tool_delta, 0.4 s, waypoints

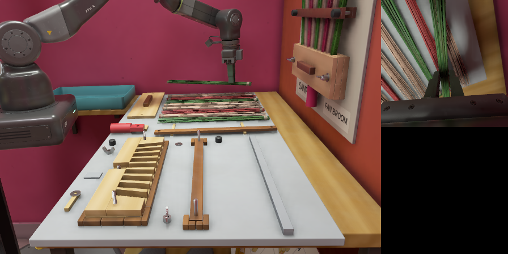R 154 255 1238, 5 100 1, 34 -3 94, 18. Base. Camera 349, -1 34 94, 100 4 0

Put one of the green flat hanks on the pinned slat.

R494385496503500551482 B500500500
